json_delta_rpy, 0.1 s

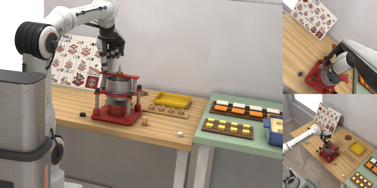R 572 -69 221, 0 -1 -100, 100 0 0, 7, tips 13 46 177, 29 85 179, 9 63 98, -14 58 89, -31 58 79. Base. Camera -944 -441 596, 95 13 -30, 16 -98 8

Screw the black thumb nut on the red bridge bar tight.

{"arm": {"grip": 0.00, "thumb": {"thumb_x": 1.2, "thumb_y": -0.3, "thumb_z": 0.0}, "index": {"index_x": -1.4, "index_y": 0.5, "index_z": 0.3}}}
